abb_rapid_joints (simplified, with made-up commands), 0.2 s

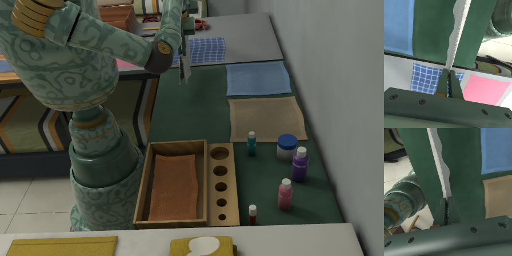R joints 58 0 -67 93 106 -141 52, 386 58 964, 0 1 -100, 99 -15 0, 4. L joints 57 51 -60 112 110 -120 -5, 419 255 961, -2 -1 -100, -99 16 2, 4. Torso joints 389. Base. Camera 358 -1095 1537, 2 78 -63, 99 -11 -10
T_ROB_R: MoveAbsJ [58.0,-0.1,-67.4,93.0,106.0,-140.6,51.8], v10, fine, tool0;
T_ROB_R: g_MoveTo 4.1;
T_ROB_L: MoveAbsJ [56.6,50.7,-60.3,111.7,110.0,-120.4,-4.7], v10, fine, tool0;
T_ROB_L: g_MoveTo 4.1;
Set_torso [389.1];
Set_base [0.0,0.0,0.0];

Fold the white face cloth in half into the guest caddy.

T_ROB_R: MoveAbsJ [58.0,0.1,-67.3,93.3,106.1,-140.6,51.8], v200, fine, tool0;
T_ROB_R: g_MoveTo 1.2;
T_ROB_L: MoveAbsJ [56.7,50.7,-60.4,111.8,109.9,-120.6,-4.5], v200, fine, tool0;
T_ROB_L: g_MoveTo 1.1;
Set_base [-6.5,-35.1,0.0];
